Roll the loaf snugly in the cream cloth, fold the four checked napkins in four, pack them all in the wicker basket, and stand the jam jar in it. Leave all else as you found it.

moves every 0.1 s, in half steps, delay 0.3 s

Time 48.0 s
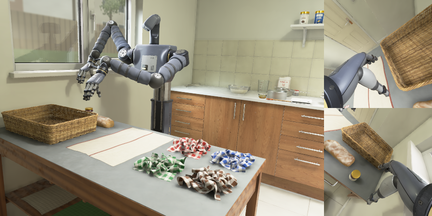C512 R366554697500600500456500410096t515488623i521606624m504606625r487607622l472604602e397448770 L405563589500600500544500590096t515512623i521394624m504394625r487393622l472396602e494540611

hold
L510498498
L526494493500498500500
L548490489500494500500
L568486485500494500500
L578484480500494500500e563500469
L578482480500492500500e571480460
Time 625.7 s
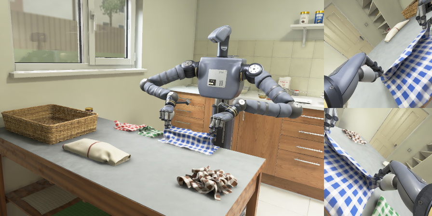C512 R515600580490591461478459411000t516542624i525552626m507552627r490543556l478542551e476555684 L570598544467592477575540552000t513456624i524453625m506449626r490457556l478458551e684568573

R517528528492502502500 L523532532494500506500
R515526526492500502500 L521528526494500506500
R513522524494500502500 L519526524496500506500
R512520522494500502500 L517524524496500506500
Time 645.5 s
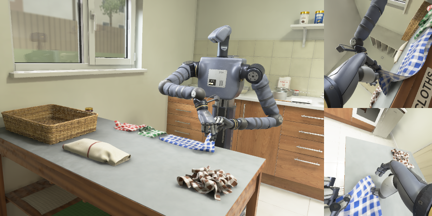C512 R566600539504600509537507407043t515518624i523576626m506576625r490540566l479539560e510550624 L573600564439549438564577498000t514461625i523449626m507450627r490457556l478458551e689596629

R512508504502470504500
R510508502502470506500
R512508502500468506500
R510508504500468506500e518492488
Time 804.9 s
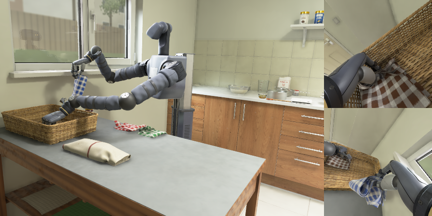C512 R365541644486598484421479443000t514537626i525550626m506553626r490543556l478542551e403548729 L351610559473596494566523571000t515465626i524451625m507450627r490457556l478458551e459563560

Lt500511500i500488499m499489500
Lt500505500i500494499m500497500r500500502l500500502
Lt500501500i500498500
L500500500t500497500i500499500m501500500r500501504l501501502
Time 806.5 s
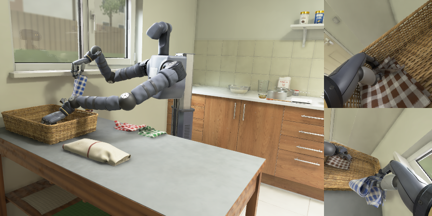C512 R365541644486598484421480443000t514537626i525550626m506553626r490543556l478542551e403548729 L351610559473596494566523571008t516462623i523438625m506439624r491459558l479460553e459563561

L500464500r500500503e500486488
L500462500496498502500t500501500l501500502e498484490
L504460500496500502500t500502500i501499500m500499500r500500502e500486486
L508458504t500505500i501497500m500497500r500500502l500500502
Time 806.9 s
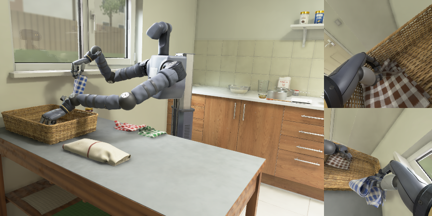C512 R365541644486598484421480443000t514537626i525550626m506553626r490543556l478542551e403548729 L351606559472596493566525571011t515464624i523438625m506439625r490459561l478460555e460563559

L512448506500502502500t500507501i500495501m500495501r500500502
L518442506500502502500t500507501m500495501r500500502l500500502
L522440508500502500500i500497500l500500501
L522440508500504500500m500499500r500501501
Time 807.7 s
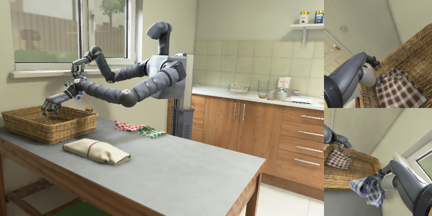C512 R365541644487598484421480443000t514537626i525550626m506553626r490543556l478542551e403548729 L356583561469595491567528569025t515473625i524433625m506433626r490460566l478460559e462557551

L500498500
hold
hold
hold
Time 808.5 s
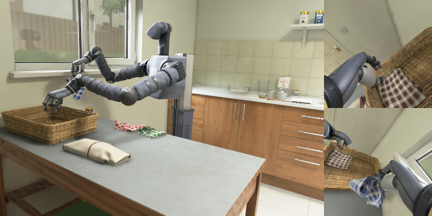C512 R365541644486598484421479443000t514537626i525550626m506553626r490543556l478542551e403548729 L358579562470595492568527568026t515473625i524433625m506433626r490460566l478460559e462554549

B500500518
L502500498 B500500535
R502500494 L504500494 B500500550
B500500560
L502500496 B500500567
R502498498 L502500498 B500500570
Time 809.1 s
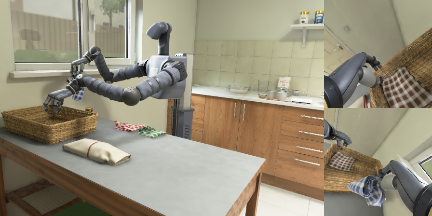C512 R366541640487598483423479440000t514537626i525550626m506553626r490543556l478542551e400548723 L361579557470595490565528571026t515473625i524433625m506433626r490460566l478460559e468554547

L502498500 B500500570
B500500565
B500500556
B500500543
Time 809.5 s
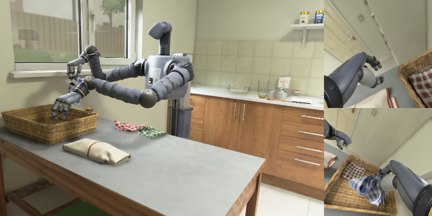C512 R373541607491598481437480425000t514537626i525550626m506553626r490543556l478542551e389548699 L386579526473595484549527583026t515473625i524433625m506433626r490460566l478460559e490554539

R498500506 L496498504 B500500528
R496500506 B500500512
R496500506 L494500506
hold
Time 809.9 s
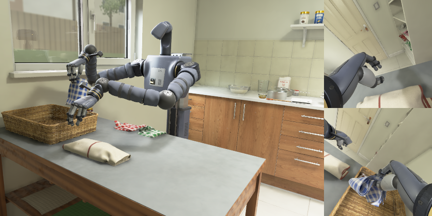C512 R384541583494598480451480415000t514537626i525550626m506553626r490543556l478542551e383548676 L410579505476595480534527590026t515473625i524433625m506433626r490460566l478460559e511554536

L500500500
hold
hold
hold
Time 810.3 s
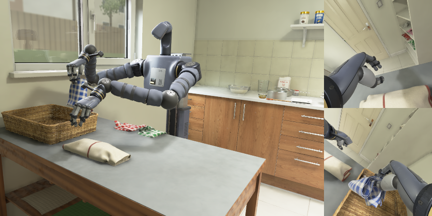C512 R384541581495598480453479414000t514537626i525550626m506553626r490543556l478542551e383548674 L413579504476595480532527591026t515473625i524433625m506433626r490460566l478460559e512554537

hold
hold
hold
hold
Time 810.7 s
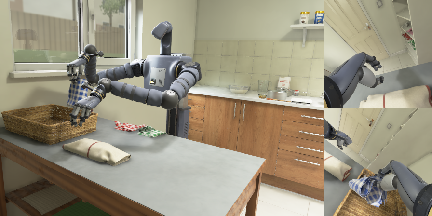C512 R385541581495598480453479414000t514537626i525550626m506553626r490543556l478542551e383548674 L413579504476595480532527591026t515473625i524433625m506433626r490460566l478460559e512554536

hold
hold
hold
hold
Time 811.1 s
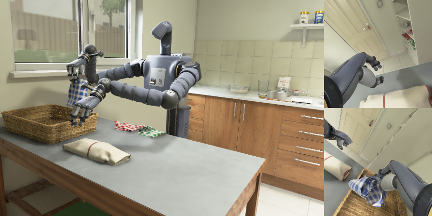C512 R385541581495598480453480414000t514537626i525550626m506553626r490543556l478542551e383548674 L413579504476595480532527591026t515473625i524433625m506433626r490460566l478460559e512554536

hold
hold
hold
hold
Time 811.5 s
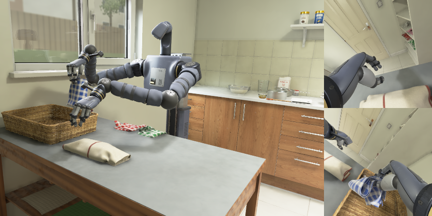C512 R385541581495598480453480414000t514537626i525550626m506553626r490543556l478542551e383548674 L413579504476595480532527591026t515473625i524433625m506433626r490460566l478460559e512554536

hold
hold
hold
hold
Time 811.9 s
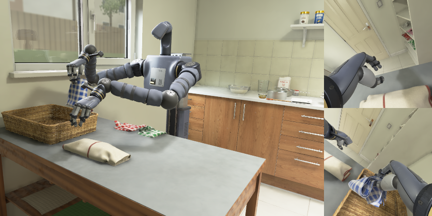C512 R385541581495598480453480414000t514537626i525550626m506553626r490543556l478542551e383548674 L413579504476595480532527591026t515473625i524433625m506433626r490460566l478460559e512554536

hold
hold
hold
hold
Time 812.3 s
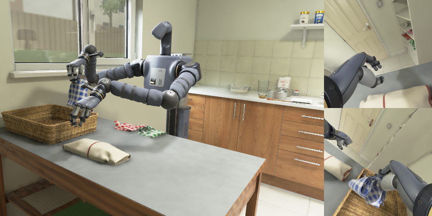C512 R385541581495598480453480414000t514537626i525550626m506553626r490543556l478542551e383548674 L413579504476595480532527591026t515473625i524433625m506433626r490460566l478460559e512554536

hold
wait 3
R488500510 L504500506498502500500t500505500i500496500m500495500
R476502521 L510500514496504500500
R463502531 L514498522496506502500
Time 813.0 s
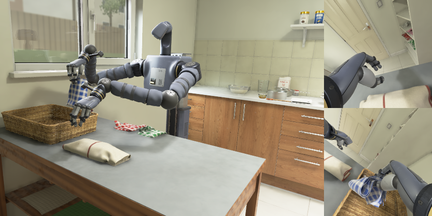C512 R385541581495598480453480414000t514537626i525550626m506553626r490543556l478542551e383548674 L413579504476595480532527591026t515473625i524433625m506433626r490460566l478460559e512554536

R451502539500498500500 L517498526494506502500
R447504543 L521500528494508502500
R447504543 L521500528494508502500
R447504543502498500500 L521498528494508502500
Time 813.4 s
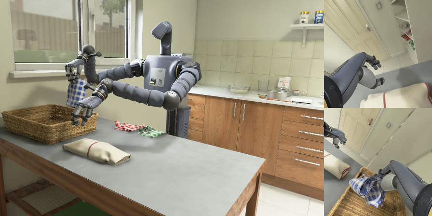C512 R380542585495598480453480414000t514537626i525550626m506553626r490543556l478542551e383548679 L414578506475594478534530589034t515478625i524429625m506428626r490460566l478460559e515556536

R447502543 L519498528494508502500
R447502543 L519498528494508502500
R447504543 L519500528492508502500t500503500i500497500m500497500e526502493
R449510539 L521500528492508502500t500505500i500495500m500495500
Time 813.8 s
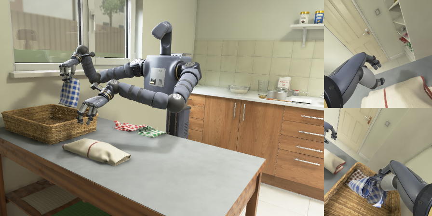C512 R368543595495598480454480414000t514537626i525550626m506553626r490543556l478542551e383547690 L419578512472593475539535585035t515478625i524429625m506428626r490460566l478460559e521558535

R455518535502498500500 L521498528494508502500i500495500
R459526531 L521500528494508502500
R461530529502500498500 L521500528494508502500
R463534527 L521500528494508502500
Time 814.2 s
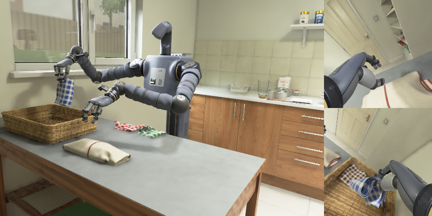C512 R357544604495598480454480413000t514537626i525550626m506553626r490543556l478542551e385546699 L422578518469591472543540581040t514480625i524426625m506425626r490460566l478460559e526560534

R465534527502500500500 L521498528494508502500
R463534527502500500500 L521498528492508502500
R465536527502500500500 L521500528492508502500t501503500i500497500m500497500
R470542521504500498500 L521500530494508502500t501505500i500495500m500495500e522500496
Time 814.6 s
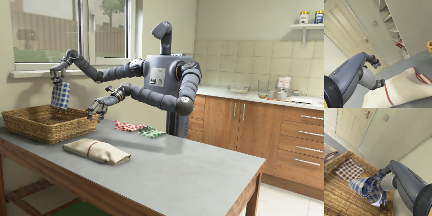C512 R348550610497598482454482413000t514537626i525550626m506553626r490543556l478542551e386546704 L427578524466589469547545576045t514483625i524423625m506423626r490460566l478460559e532561533

R476548515 L523498532494510502500
R484558506506500498500 L523498532492510502500
R492564500506500498500 L525500533492510502500t500503500i500497500m500497500
R492560490506500498500 L525500533492510502500t500506500i500495500m500495500
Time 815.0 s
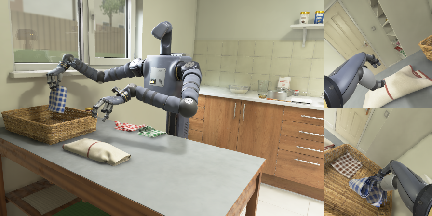C512 R341558616497599484454484412000t514537626i525550626m506553626r490543556l478542551e388547708 L431578530462586467551549571050t515485625i524420625m506420626r490460566l478460559e536562533

R490550484506500498500 L525498533492510502500
R483536474506500498500 L525500533492510502500
R481528468504500498500 L525500533492510502500t500504500i500496500m500496500e520500500
R481522466 L523498530492508502500t500504500i500496500m500496500e518498500
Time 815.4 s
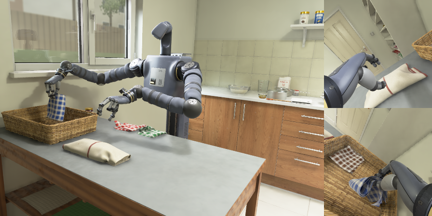C512 R338572616499599488454489412000t514537626i525550626m506553626r490543556l478542551e389551707 L436577537458584465555555563059t515490625i524416625m506416626r490460566l478460559e542564533

R481522468502500500500 L521498528492508502500e516500502
R481522470 L519500526494508502500
R481522470 L519500524494508502500
R481520470 L516498522494506502500
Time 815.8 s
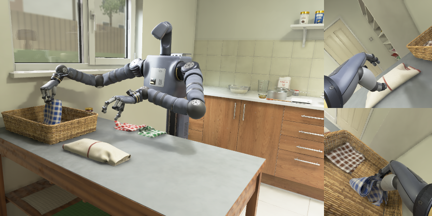C512 R334578610501600490454492412000t514537626i525550626m506553626r490543556l478542551e387555699 L441577544454581463558559556069t515495625i524411625m506411626r490460566l478460559e546564533

R483520470 L514500522494506502500
R485516476 L512502518
R490512484 L510500512498504500500
R496506492 L506498508
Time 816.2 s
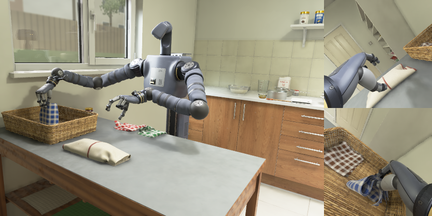C512 R330583604501600491454493411000t514537626i525550626m506553626r490543556l478542551e386556690 L445576549451578461560562550072t515496625i524410625m506410626r490460566l478460559e550565534

hold
hold
hold
hold
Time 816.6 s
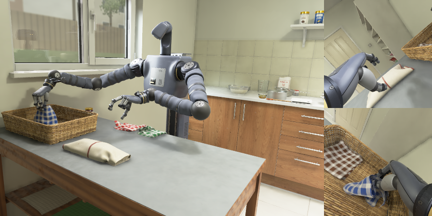C512 R328586599501600491454493411000t514537626i525550626m506553626r490543556l478542551e386557685 L447576552449577461561564547072t515496625i524410625m506410626r490460566l478460559e552566534

hold
hold
hold
hold
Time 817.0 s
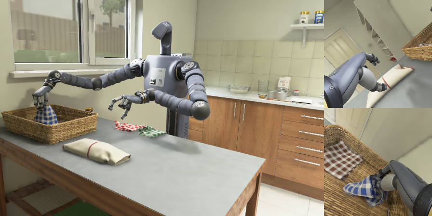C512 R328586599501600491454493412000t514537626i525550626m506553626r490543556l478542551e386557685 L447576552449577461561564547072t515496625i524410625m506410626r490460566l478460559e552566534

hold
hold
R496506494
R492512488
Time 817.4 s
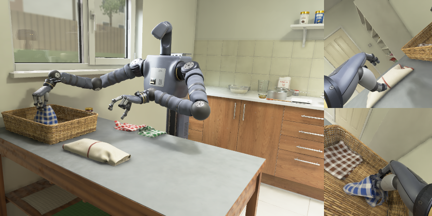C512 R328586600501600491454492412000t514537626i525550626m506553626r490543556l478542551e386557685 L447576552449577461561564547072t515496625i524410625m506410626r490460566l478460559e552566534

R490520480
R485526476500502502500
R485528472
R483526472500500502500
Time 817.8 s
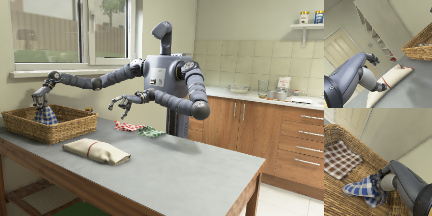C512 R327587598501600491454492412000t514537626i525550626m506553626r490543556l478542551e386557683 L447576553449577461561564547072t515496625i524410625m506410626r490460566l478460559e552566534

R485528474500500504500
R488528478498500504500
R488526482496500504500
R490524484 L500500500
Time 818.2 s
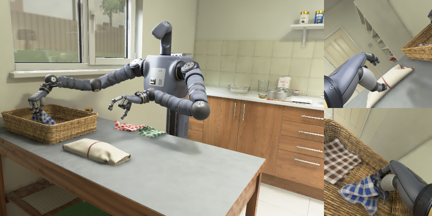C512 R323593593500600491453492412000t514537626i525550626m506553626r490543556l478542551e387558676 L447576552449577461561564547072t515496625i524410625m506410626r490460566l478460559e552566534

R490524484496500504500
R492524484
R494520488498500504500
R494514490
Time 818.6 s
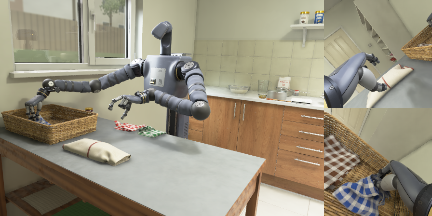C512 R321599588498599489454490412000t514537626i525550626m506553626r490543556l478542551e388559670 L447576552449577461561564547072t515496625i524410625m506410626r490460566l478460559e552566534

R496508496
hold
hold
hold
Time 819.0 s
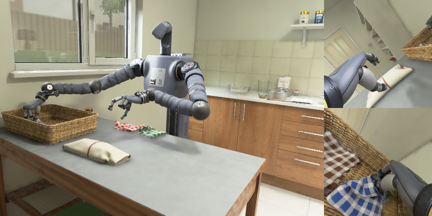C512 R319603586496599488454487412000t514537626i525550626m506553626r490543556l478542551e389560667 L447576552449577461561564547072t515496625i524410625m506410626r490460566l478460559e552566534

hold
hold
hold
R502500500502508500500
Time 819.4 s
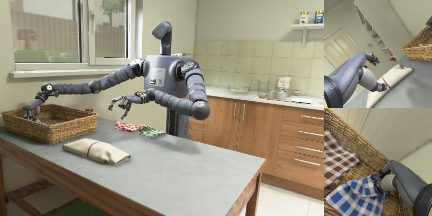C512 R319604585495599488454487412000t514537626i525550626m506553626r490543556l478542551e389560666 L447576552449577461561564547072t515496625i524410625m506410626r490460566l478460559e552566534

R502500498504516502500
R502500496508522502500
R504500496510528502500
R504498496510530502500
R504500496510532502500
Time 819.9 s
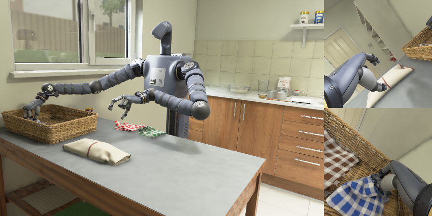C512 R319604585494599489449488415000t514537626i525550626m506553626r490543556l478542551e389561667 L447576552449577461561564547072t515496625i524410625m506410626r490460566l478460559e552566534

R502500496512532504500
R502500496512532504500
R502498496512532502500
R502498494512532502500
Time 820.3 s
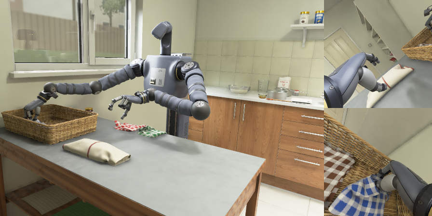C512 R319604585492600498432493427000t514537626i525550626m506553626r490543556l478542551e389561666 L447576552449577461561564547072t515496625i524410625m506410626r490460566l478460559e552566534

R502498496512532502500
R502500496510532504500
R502500496510530504500
R502500496512530502500
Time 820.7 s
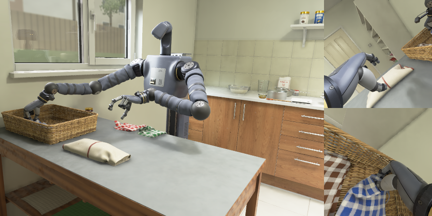C512 R320604584491599509416497445000t514537626i525550626m506553626r490543556l478542551e390560659 L447576552449577461561564547072t515496625i524410625m506410626r490460566l478460559e552566534

R502500496510526502500
R502500498506518502500
R500498500504508502500
R500498500502502500500
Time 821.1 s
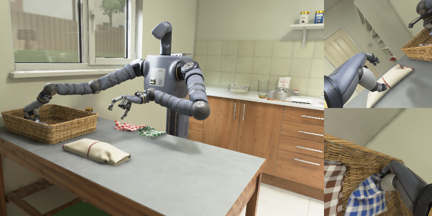C512 R320603584492598517407499463000t514537626i525550626m506553626r490543556l478542551e392557650 L447576552449577461561564547072t515496625i524410625m506410626r490460566l478460559e552566534

hold
hold
hold
hold
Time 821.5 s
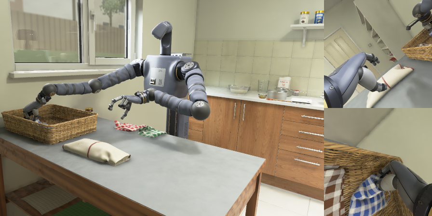C512 R320603584493597523404499474000t514537626i525550626m506553626r490543556l478542551e394556646 L447576552449577461561564547072t515496625i524410625m506410626r490460566l478460559e552566534

hold
R502500502
hold
hold
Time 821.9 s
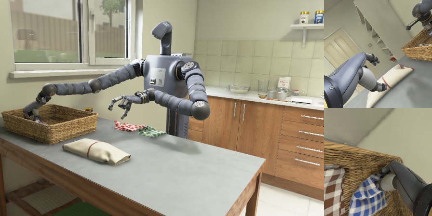C512 R320603584493597523404500474000t514537626i525550626m506553626r490543556l478542551e394556646 L447576552449577461561564547072t515496625i524410625m506410626r490460566l478460559e552566534

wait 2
R500500500
R500502500498496500500
R498502500496490500500e490502520
R498502502494482500500
R496500502492474500500
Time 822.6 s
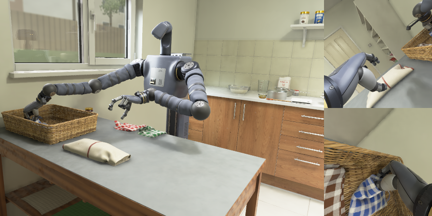C512 R320604584494597523404500474000t514537626i525550626m506553626r490543556l478542551e393556646 L447576552449577461561564547072t515496625i524410625m506410626r490460566l478460559e552566534

R498502502490470500500
R498504502488470500500
R496504502488470500500
R496504502490470500500
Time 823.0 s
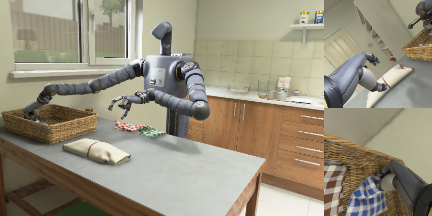C512 R320604584491598518408498461000t514537626i525550626m506553626r490543556l478542551e391558652 L447576552449577461561564547072t515496625i524410625m506410626r490460566l478460559e552566534

R498504502490470500500
R498504502490470500500
R496504502490470500500
R496506500490472500500
